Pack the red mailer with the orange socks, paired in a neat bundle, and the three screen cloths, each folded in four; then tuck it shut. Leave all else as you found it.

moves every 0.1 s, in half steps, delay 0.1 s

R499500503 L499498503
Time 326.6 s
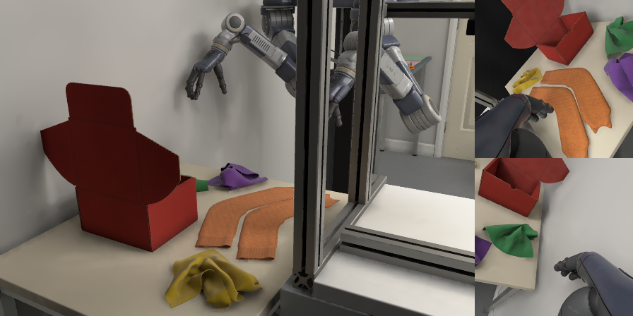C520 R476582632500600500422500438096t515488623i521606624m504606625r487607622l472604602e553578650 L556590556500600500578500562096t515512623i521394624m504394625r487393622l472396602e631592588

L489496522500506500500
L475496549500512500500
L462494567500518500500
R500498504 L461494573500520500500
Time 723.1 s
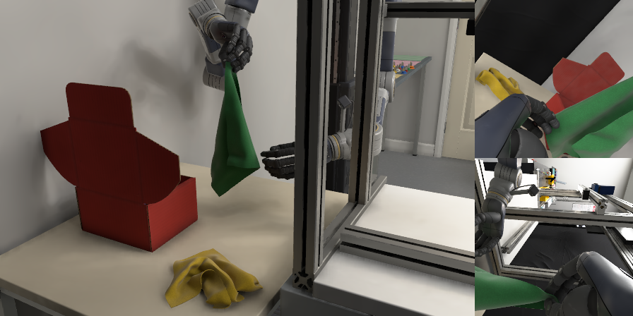C520 R496544527481557420592483466001t515542622i521556624m504559624r488555622l472557609e485567632 L518595520410518540541500591040t515481624i521426625m504426625r487425622l472423609e601572594

L463504500
L464500506
L465498508
L468498509
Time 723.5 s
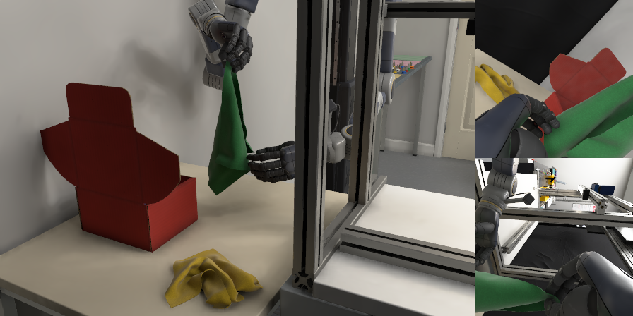C520 R496544527481557420592483466001t515542622i521556624m504559624r488555622l472557609e485567632 L509596520410518540541500591040t515481624i521426625m504426625r487425622l472423609e599572591

L477498513
L487500519
L493500520
L494498522
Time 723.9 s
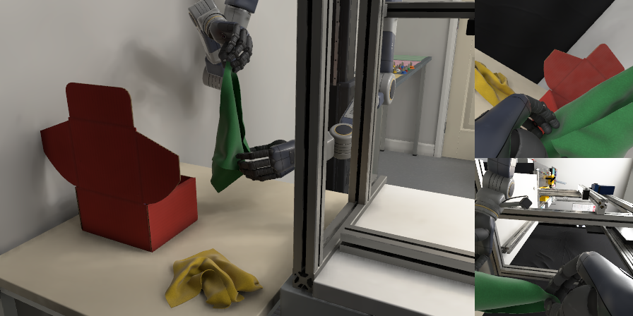C520 R496544527481557420592483466001t515542622i521556624m504559624r488555622l472557609e485567632 L504596522410518540541500591040t515481624i521426625m504426625r487425622l472423609e599572590

L494498522501500502500
L493498520
L493500520
L493500520
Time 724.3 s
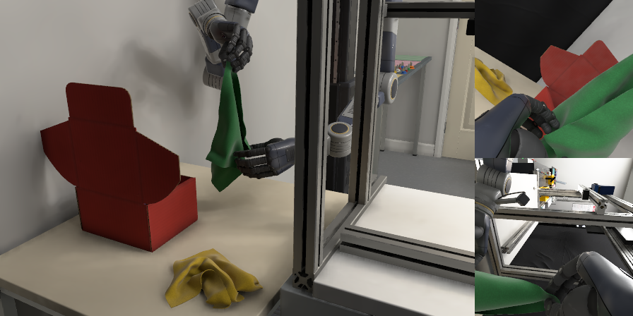C520 R496544527481557420592483466001t515542622i521556624m504559624r488555622l472557609e485567632 L502596526410517540541500591040t515481624i521426625m504426625r487425622l472423609e601572592

L494498522
L493498520
L496498514
hold
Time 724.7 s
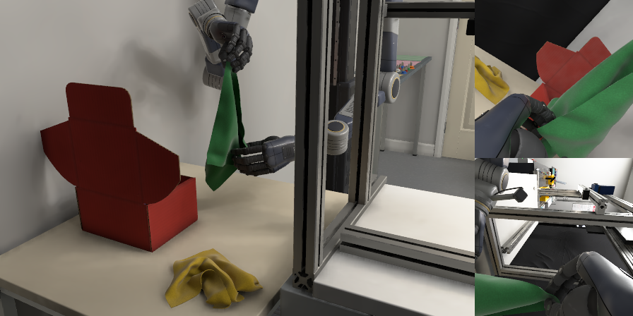C520 R496544527481557420592483466001t515542622i521556624m504559624r488555622l472557609e485567632 L500596530410517540541500591040t515481624i521426625m504426625r487425622l472423609e603572594

hold
hold
hold
hold
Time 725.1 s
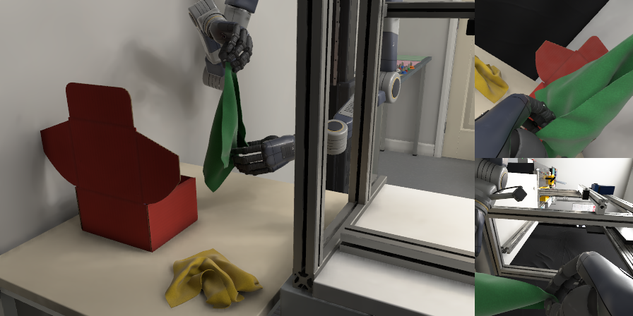C520 R496544527481557420592483466001t515542622i521556624m504559624r488555622l472557609e485567632 L500596531410517540541500591040t515481624i521426625m504426625r487425622l472423609e603572594

hold
hold
hold
hold
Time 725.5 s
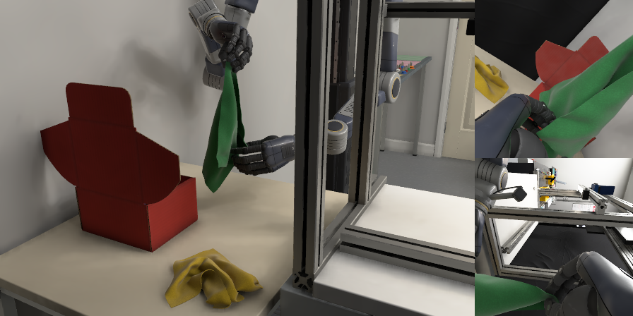C520 R496544527481557420592483466001t515542622i521556624m504559624r488555622l472557609e485567632 L500596531410517540541500591040t515481624i521426625m504426625r487425622l472423609e603572594

hold
hold
hold
hold
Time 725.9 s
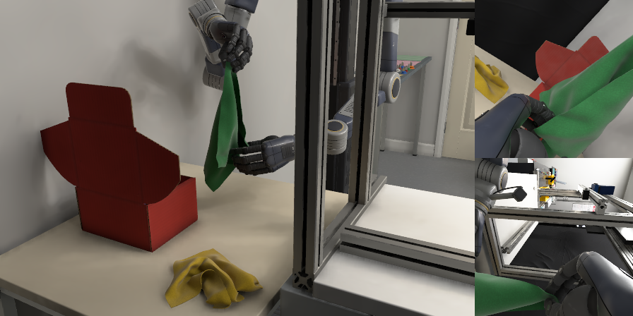C520 R496544527481557420592483466001t515542622i521556624m504559624r488555622l472557609e485567632 L500596531410517540541500591040t515481624i521426625m504426625r487425622l472423609e603572594

hold
hold
hold
hold
